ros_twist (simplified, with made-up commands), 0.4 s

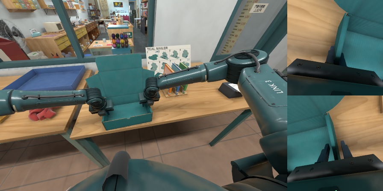R 521 -119 47, 35 2 -94, 3 -100 -1, 36. L 518 130 26, 35 0 -94, 3 -100 1, 9. Base. Head -11 41. Camera 113 -17 489, 74 -15 -66, -20 -98 0

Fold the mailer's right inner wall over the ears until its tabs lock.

right_twist: {linear: {x: -0.002, y: -0.038, z: 0.194}, angular: {x: -0.01, y: 0.10, z: 0.00}}
right_gripper: {position: 0.042}
left_twist: {linear: {x: 0.000, y: 0.000, z: 0.000}, angular: {x: 0.00, y: 0.00, z: 0.00}}
left_gripper: {position: 0.000}
cmd_vel: {linear: {x: 0.000, y: 0.000}, angular: {z: 0.000}}
head: {pan: 0.00, tilt: 0.00}
